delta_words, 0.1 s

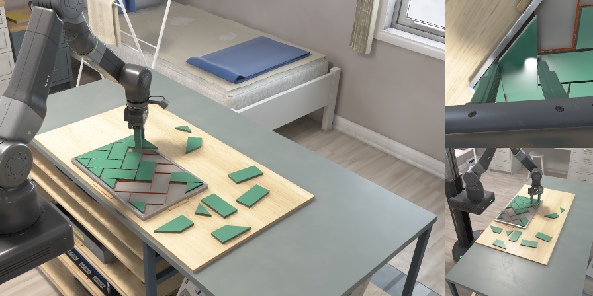R -243 907 1523, 0 100 0, -4 0 -100, 49. Base. Camera 970, 2 52 85, 100 -3 0

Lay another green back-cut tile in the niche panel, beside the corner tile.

R down 2 tipaway 0 close 5 B500500500
